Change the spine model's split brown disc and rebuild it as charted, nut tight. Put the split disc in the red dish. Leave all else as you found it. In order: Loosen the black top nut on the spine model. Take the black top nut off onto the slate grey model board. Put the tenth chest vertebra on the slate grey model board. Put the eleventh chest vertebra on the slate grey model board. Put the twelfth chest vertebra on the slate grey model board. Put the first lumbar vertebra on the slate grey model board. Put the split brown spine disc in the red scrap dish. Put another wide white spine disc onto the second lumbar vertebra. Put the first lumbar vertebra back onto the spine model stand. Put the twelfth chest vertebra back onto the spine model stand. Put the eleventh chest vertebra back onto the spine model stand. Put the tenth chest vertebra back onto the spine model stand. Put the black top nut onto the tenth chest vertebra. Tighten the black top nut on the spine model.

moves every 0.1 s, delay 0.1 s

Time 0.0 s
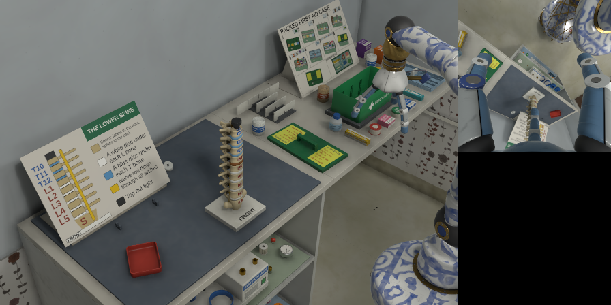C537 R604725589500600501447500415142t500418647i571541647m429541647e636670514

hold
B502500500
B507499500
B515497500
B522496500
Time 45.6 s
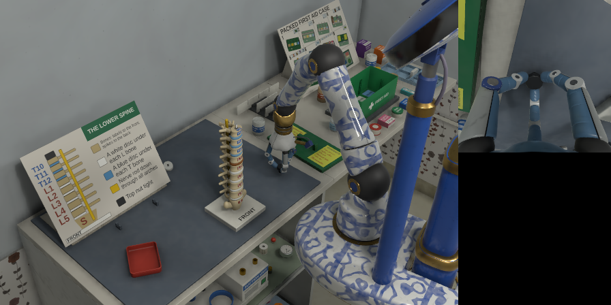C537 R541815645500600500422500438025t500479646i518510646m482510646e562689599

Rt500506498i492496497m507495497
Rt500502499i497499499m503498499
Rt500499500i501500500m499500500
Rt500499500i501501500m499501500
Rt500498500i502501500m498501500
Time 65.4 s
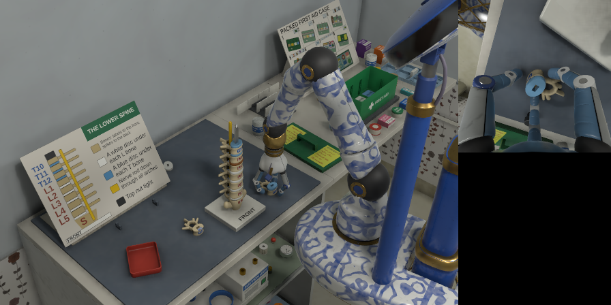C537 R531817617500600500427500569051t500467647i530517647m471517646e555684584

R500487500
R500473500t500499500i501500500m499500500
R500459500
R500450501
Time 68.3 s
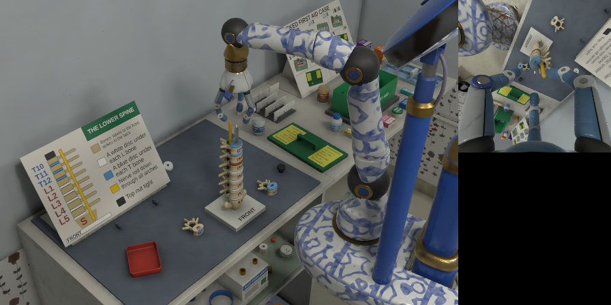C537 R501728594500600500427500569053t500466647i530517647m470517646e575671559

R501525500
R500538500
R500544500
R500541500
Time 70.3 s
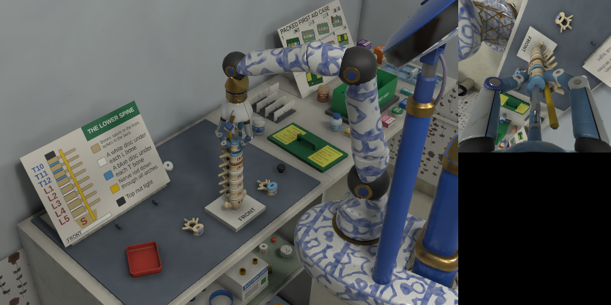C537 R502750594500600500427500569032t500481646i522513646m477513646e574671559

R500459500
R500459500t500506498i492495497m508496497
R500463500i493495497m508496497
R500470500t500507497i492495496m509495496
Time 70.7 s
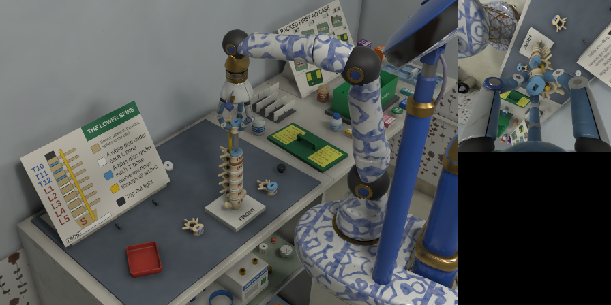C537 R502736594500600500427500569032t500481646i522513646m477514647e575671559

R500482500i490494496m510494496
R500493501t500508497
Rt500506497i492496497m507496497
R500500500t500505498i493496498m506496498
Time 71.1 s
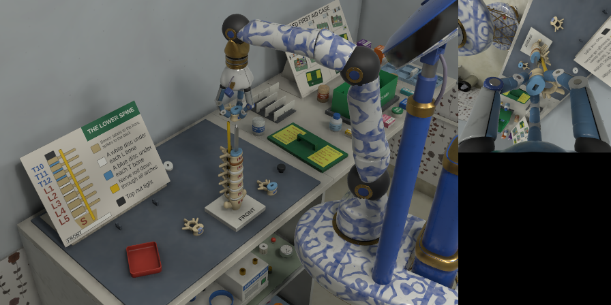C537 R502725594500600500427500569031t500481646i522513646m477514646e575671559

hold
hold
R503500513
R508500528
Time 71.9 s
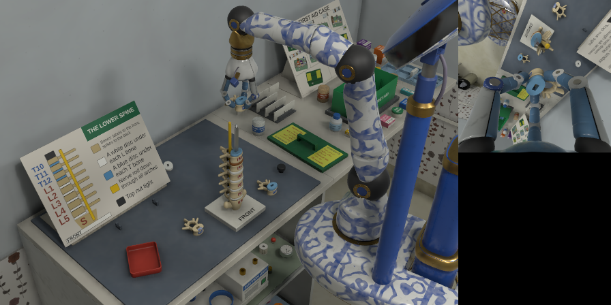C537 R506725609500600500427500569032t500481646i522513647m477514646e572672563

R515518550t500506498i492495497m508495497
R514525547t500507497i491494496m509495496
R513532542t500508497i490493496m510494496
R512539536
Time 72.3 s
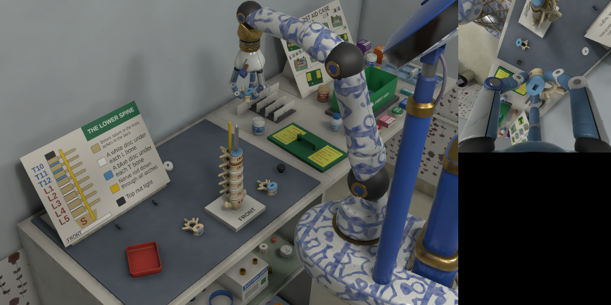C537 R512731628500600499427501569032t500481646i522513646m477513646e567675572

R509545528
R507550521
R504553514
R503555509
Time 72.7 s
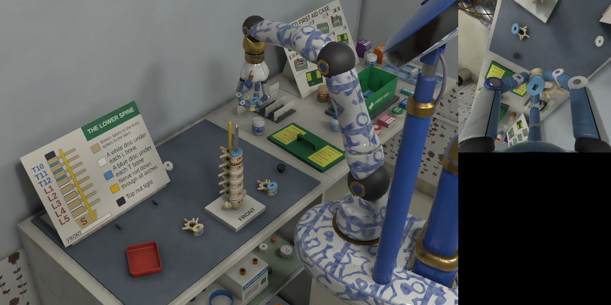C537 R516751644500600499427501569031t500481646i522512646m477513646e564679579

R501555504
R500556500
R500556498
R500555498
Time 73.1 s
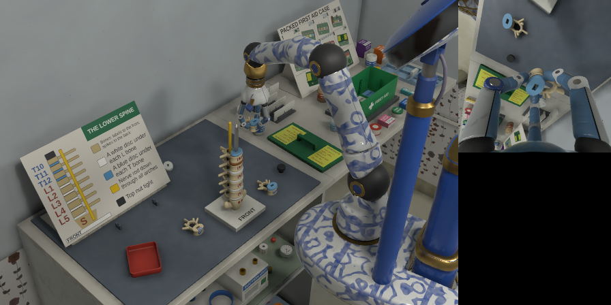C537 R517772646500600500427501569031t500481646i522512646m477513646e560682584

R500555499
R500555499
R500551499
R500546499
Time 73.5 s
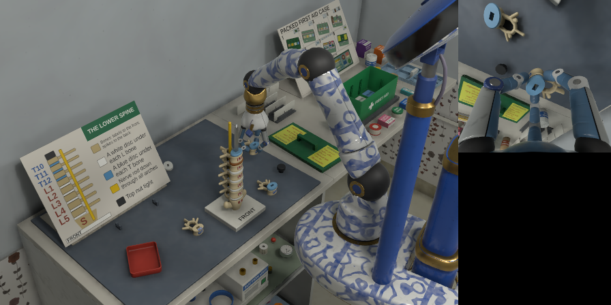C537 R517798646501600500427501569031t500481646i522512646m477513646e554689591

R500534498
R500521499
R500513499
R500510500t500506497i493496497m505495498
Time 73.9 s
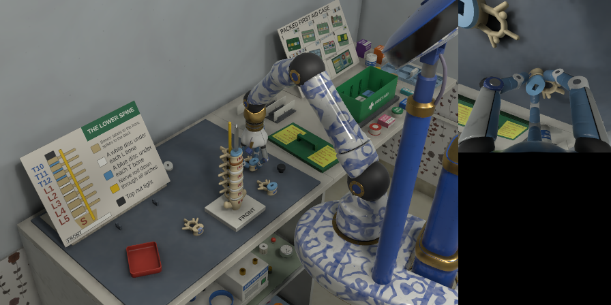C537 R517814646501600500427500569031t500481646i522512646m477513646e549695596

R500506500
hold
Ri492496497m507495498
Rt500508497i491495496m508495497
R500502499t500506498i493496498m507496498
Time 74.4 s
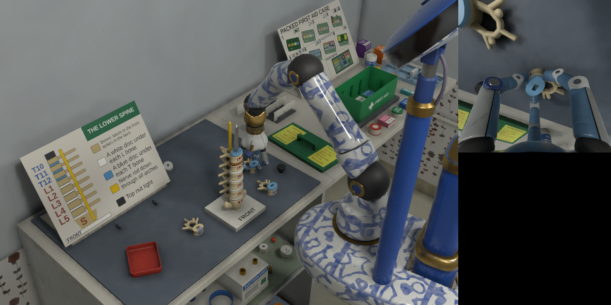C537 R517816646500600500427500569031t500481646i522512646m477513646e549696597

Rt500502499i498499499m502498499
Rt500499500i501500500m499500500
Rt500498500i501501500m499501500
Rt500498500i502501500m498501500
Rt500498500i502501500m498501500
R500500500t500493500i505503500m495502500
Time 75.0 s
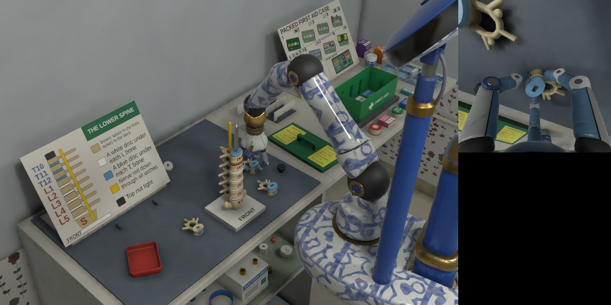C537 R517817646500600500427500569036t500479646i524513646m475514646e548697597

Rt500488500i507504500m493504500
Ri505503500m495503500
Rm498501500
R500497500m501500500
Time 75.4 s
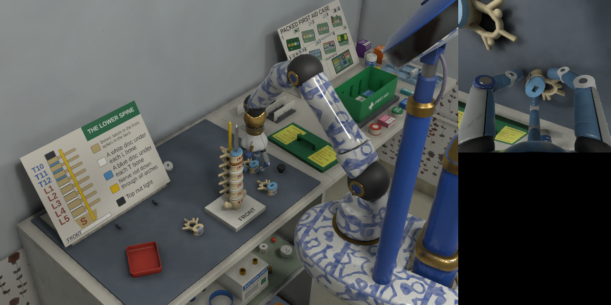C537 R517817646500600500427500569052t500468646i530517646m469518646e548697598

R500486500
R500472500t500497500i501501500m499501500
R500458500501500501500
R501449499502500502500
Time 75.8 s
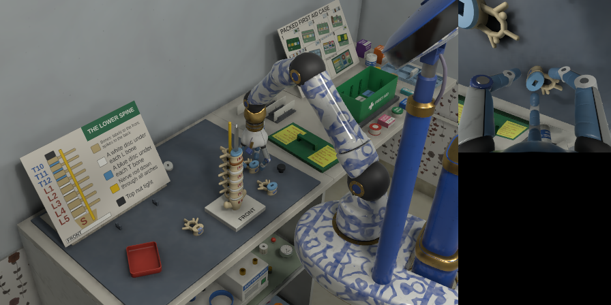C537 R517811646500600500427500569054t500465646i530517646m470518646e550694595

R502445499502500503500
R502446499503500503500
R501446499503500503500
R501446498503500503500
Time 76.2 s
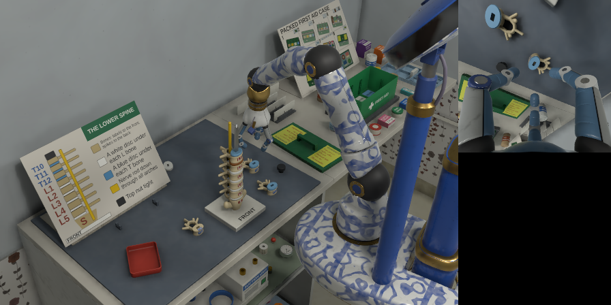C537 R517788646496600504427494568057t500463646i531518646m468518646e559683586

R501446499503500503500
R501446498503500503500
R500446495503500504500
R499447491503500504500
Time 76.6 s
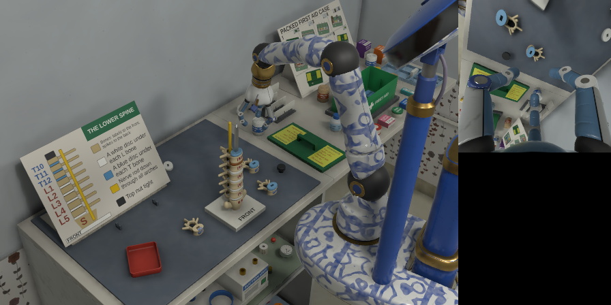C537 R518765645491599509428487568057t500463646i531518646m468518646e568676576

R496450485503500504500
R494452479504500504500
R493456472504500504500
R491461466504500504500
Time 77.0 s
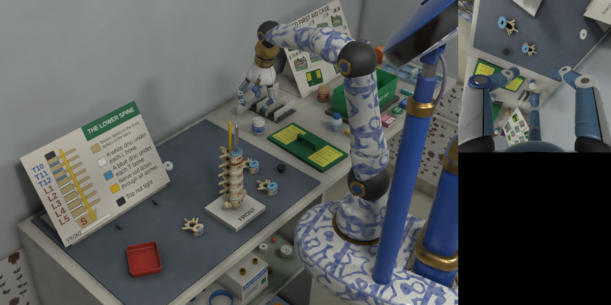C537 R516744639484598515429478567057t500463646i531518646m468519646e576672566

R488468460504500504500
R487475455504500504500
R486483450503500504500
R485488449503499504500
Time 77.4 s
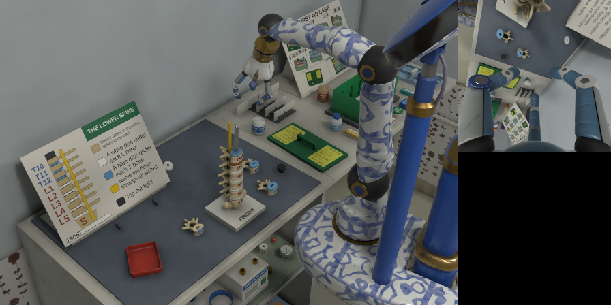C537 R512729622478595521431470565057t500463646i531518646m468519646e586670555

R484494449503499503500
R484498449502500503500
R487500458502500502500
R491500469501500502500
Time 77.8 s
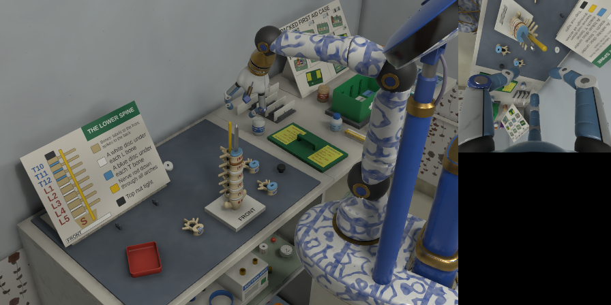C537 R505726601473593526432463564057t500463646i531518646m468519646e595670548

R495500483
hold
hold
hold
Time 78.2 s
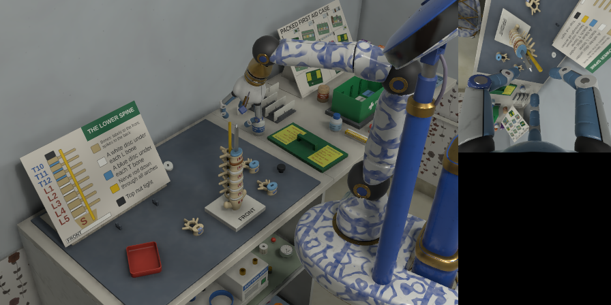C537 R503726592472592527433461563057t500463646i531518646m468519646e597670546

hold
hold
R500512501
R500526501
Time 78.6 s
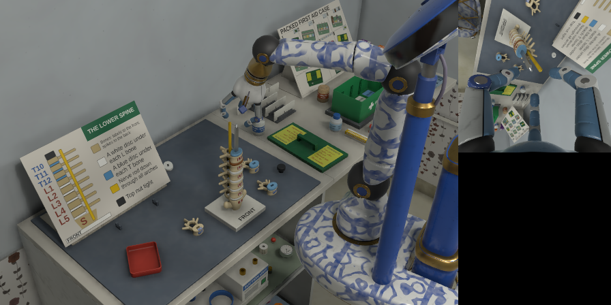C537 R503727592472592527433461563057t500463646i531518646m468519646e596670546

R500538500
R501545500
R501549500
R501549500
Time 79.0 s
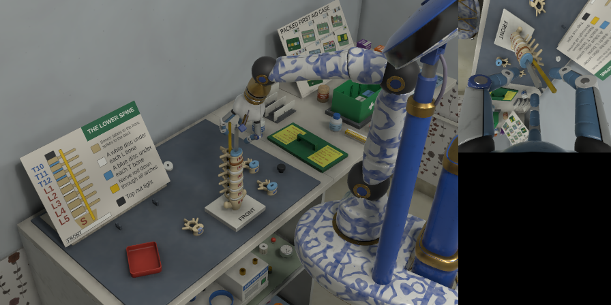C537 R503741592472592527433461563057t500463646i531518646m468519646e595670547

R501542499
R501533499
R501523499
R500516500
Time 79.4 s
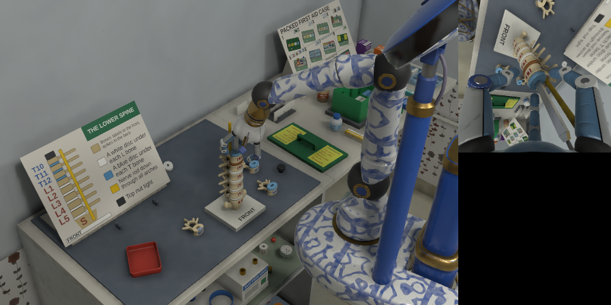C537 R503760592472592526433461563057t500463646i531518646m468519646e591670549

R500509500
hold
hold
Rt500502500i498499500m502499500
Rt500504500i496498500m504498500
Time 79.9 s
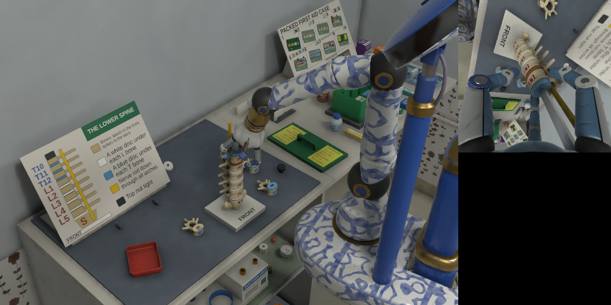C537 R503764592472592526433461563057t500463646i531518646m468519646e589670550

hold
Rt500504500i496498500m504498500
Rt500504500i496498500m504498500
Rt500504500i499500500m504497500
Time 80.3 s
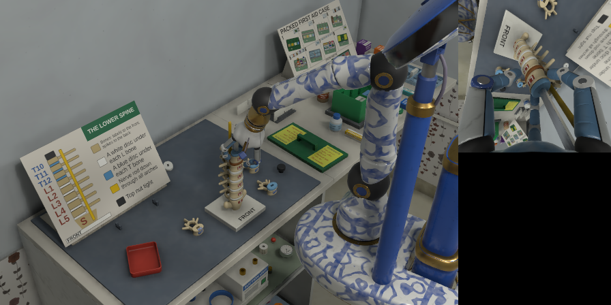C537 R503763592472592526433461563049t500467646i528516646m472517646e589670550

Rt500504500i501500500m499500500
Rt500504501
Rt500504501
Rt500504500
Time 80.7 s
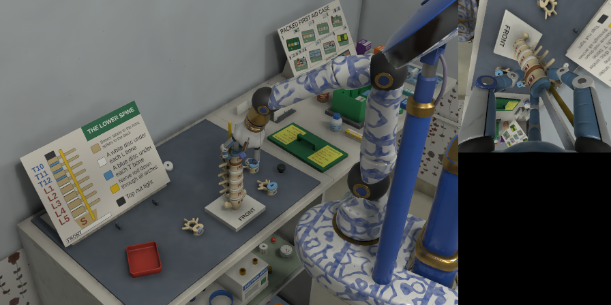C537 R503763592472592526433461563046t500472646i528516647m472516647e589670550

Rt500506500
Rt500506500
Rt500505500
Rt500506500
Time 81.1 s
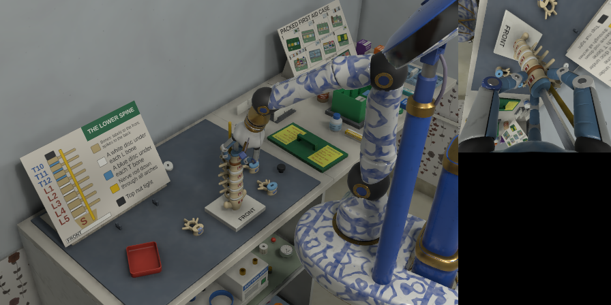C537 R503763592472592526433461563042t500479647i528516647m472516647e589670550

Rt500505500
Rt500505500
Rt500501499i499500500m501499500
Rt500504498i494497499m505497499
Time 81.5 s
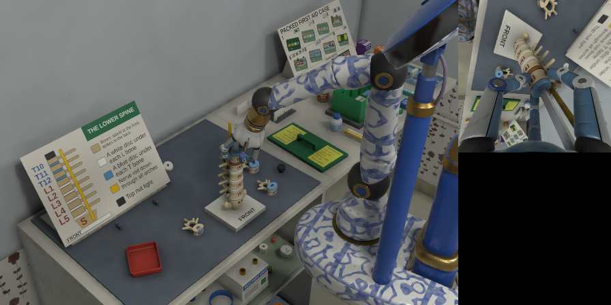C537 R503763592472592526433461563038t500485647i528516647m471516647e589670550

Rt500507496i490495497m510494497
Rt500509496i489494496m511494496
hold
hold
R500488500t500506497i492495497m509496497
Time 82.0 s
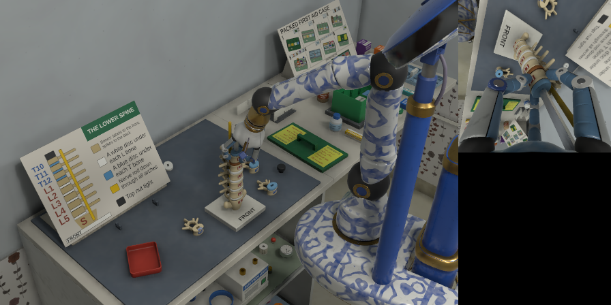C537 R503763592472592526433461563034t500486646i526515646m473515646e589670550

R500476500500500499500t500505498i493496498m508496498
R499474501497500496500m507497498
R498478502493500492500t500504498i494497498m506497498
R498482502489500489500
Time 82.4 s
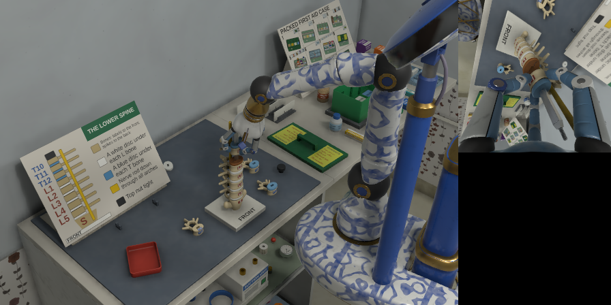C537 R503755592475594524432466564035t500486646i527515646m473515646e591670550

R498485502487500487500i494498498m505497498
R498487502487500486500t500504499
R498488502487500487500t500503499
R498488502488500488500i495498499m505498499
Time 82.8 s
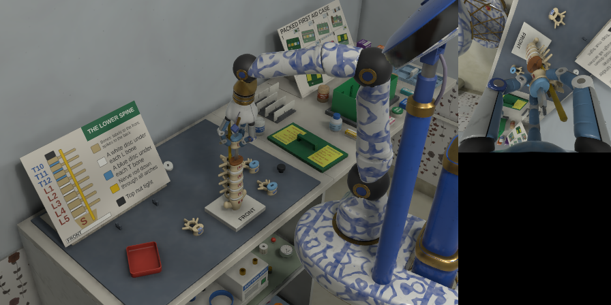C537 R503749592493600507427490568034t500486646i527515646m473514646e581670555

R498489502489500489500
R499490501494500493500t500502499m506499499
R499491501
R501491500502500501500
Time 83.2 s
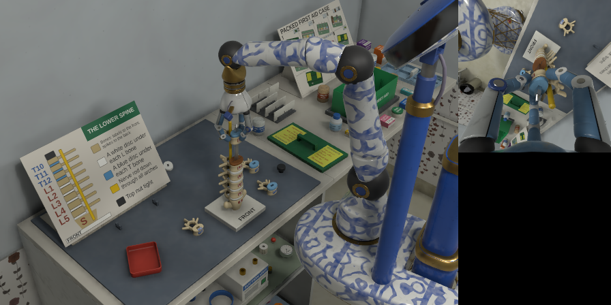C537 R502744593506600495427508568034t500486646i527514646m473514646e572672562

R500490500503500503500
R500488499504500504500
R501485499503500504500
R500476500i495499498
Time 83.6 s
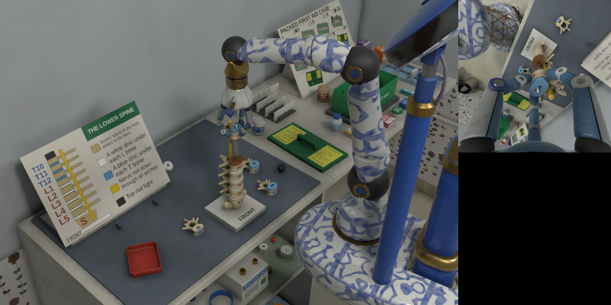C537 R503740592501600499427502568034t500486646i527514646m473515646e575671560

R500467501
R500467501
R500473500
R500484500
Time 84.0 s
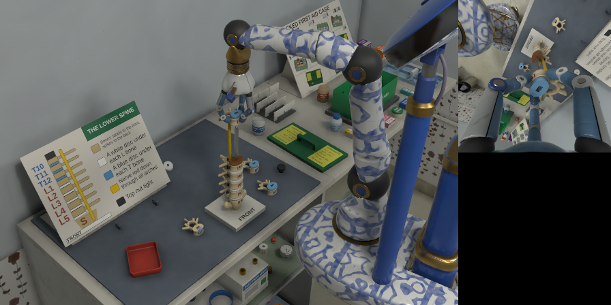C537 R503729593500600500427500568034t500486646i527515646m473515646e576671559

Ri494499499
hold
hold
R486500494t500502499i492497497m507497497
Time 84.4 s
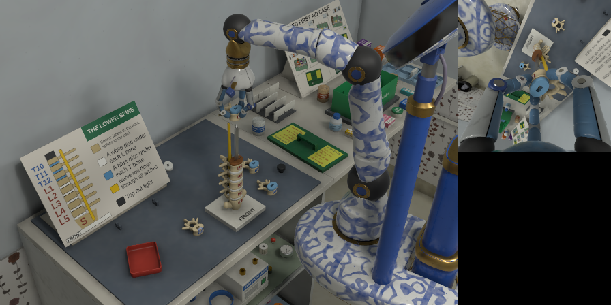C537 R503725593500600500427500568034t500487646i527515646m473515646e576671559

R471500488501500500500t500506497i487494495m512494495
R457502483t500508496i485493494m516492494
R451503480
R448506479
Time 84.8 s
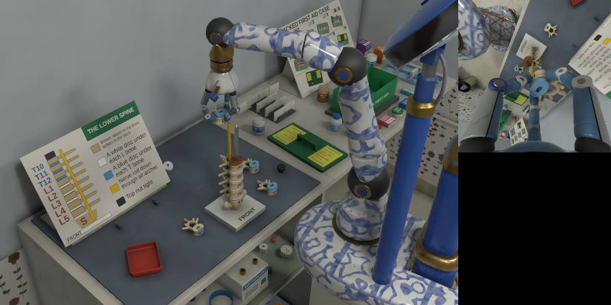C537 R490725587501600500427500568033t500487645i526514646m473514646e568673562

R448511478i485493494
R449517479
R451523480
R455531481
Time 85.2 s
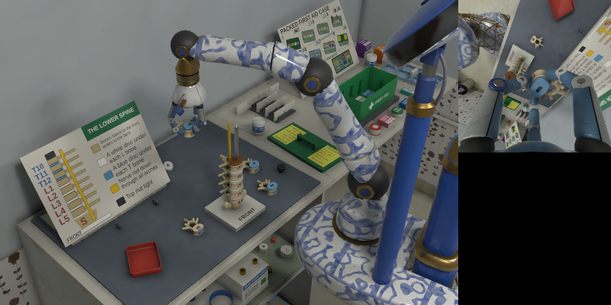C537 R471729579501600500427501568033t500487645i526514646m473514646e549682565

R460537483
R466543486
R472548489
R480552492
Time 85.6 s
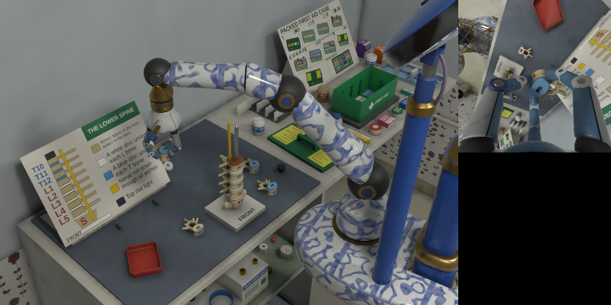C537 R452747571501600500427501568033t500487645i526514645m473514646e533693564

R485555494
R491556496
R495557498
R499557500t500507497i485494495m516494494
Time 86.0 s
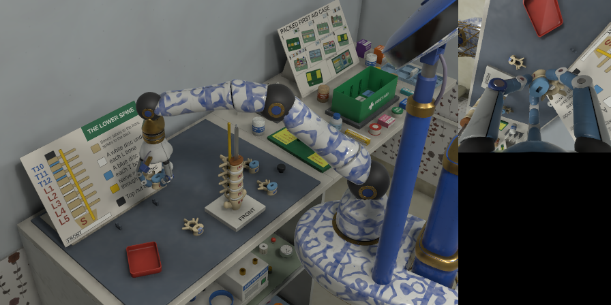C537 R446767569501600500427501568033t500487645i526514645m473514646e527699563

R501557501
R501557501
R501556501
R501554500
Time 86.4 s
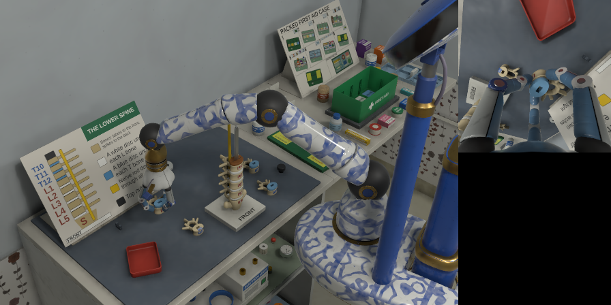C537 R446795569501600500427501568033t500487645i526514646m474515646e523704564

R501549500
R501536500
R501523501
R501514501t500506498i484494494
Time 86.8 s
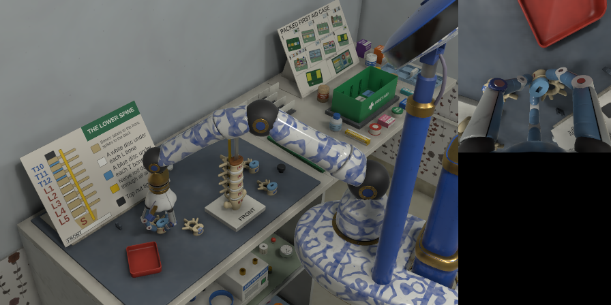C537 R446813569501600500427500568033t500487645i526514646m474515646e518712565

R500511500
R500507500
hold
hold
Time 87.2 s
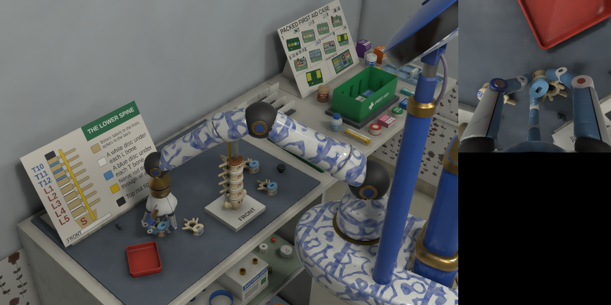C537 R446816569500600500427500568032t500487646i526514645m474515646e517714565

Rt500503499i492497498m508497498
Rt500501500i500500501m500500501
Rt500499500i501501500m499500500
Rt500498500i501501500m499501500
Rt500498499i501501499m499501499
Rt500497500i502501500m498502500
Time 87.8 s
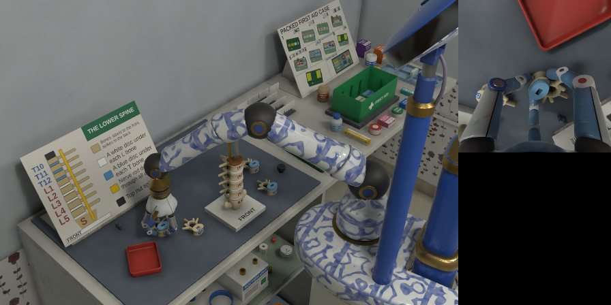C537 R446817569500600500427500568036t500486646i528515646m471515646e517714565

Rt500487500i508505500m493505500
Rt500480501i510506501m491506501
Ri507505501m494504501
Rt500491500i502502500m498501500
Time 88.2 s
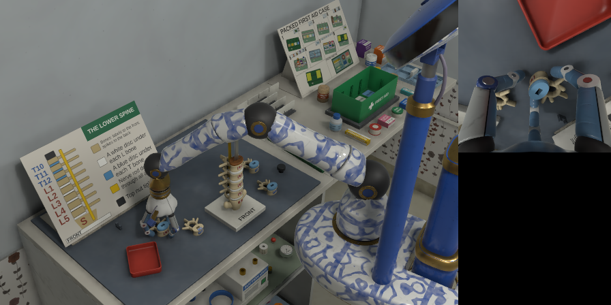C537 R446817569500600500427500568054t500473646i534519646m466519646e517714565

Ri498500500m502499500
Ri497499500m503499500
Rt500499500i496498500m504498500
hold
hold
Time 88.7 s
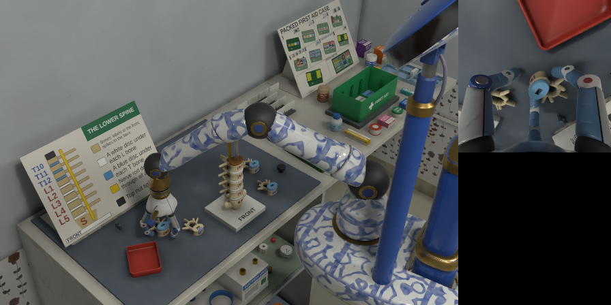C537 R446817569500600500427500568060t500464646i534520646m466520647e517714565

hold
R500492500i499499500
R500478500
R500463500t500495500i503502500m497502500
